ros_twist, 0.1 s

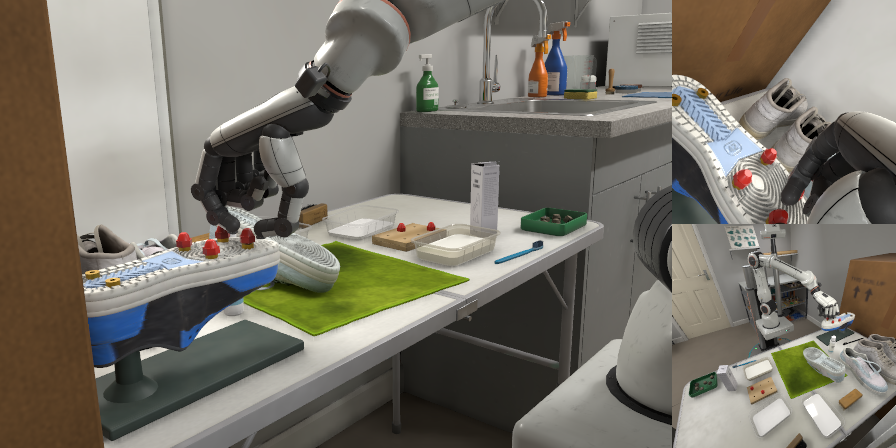R 498 269 863, 11 2 -99, 94 31 11, 9, tips 24 45 154, 25 88 157, 9 62 105, -14 57 93, -30 55 83. Base. Camera -112 767 1072, 66 -71 -24, -74 -67 -3

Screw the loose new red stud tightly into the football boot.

twist: {linear: {x: 0.003, y: 0.000, z: 0.002}, angular: {x: -0.05, y: 0.01, z: 0.56}}
gripper: {position: 0.009}
thumb: {thumb_x: 0.000, thumb_y: 0.000, thumb_z: 0.000}
index: {index_x: 0.000, index_y: 0.000, index_z: 0.000}
middle: {middle_x: 0.000, middle_y: 0.000, middle_z: 0.000}
ring: {ring_x: 0.000, ring_y: 0.000, ring_z: 0.000}
little: {little_x: 0.000, little_y: 0.000, little_z: 0.000}
cmd_vel: {linear: {x: 0.000, y: 0.000}, angular: {z: 0.00}}
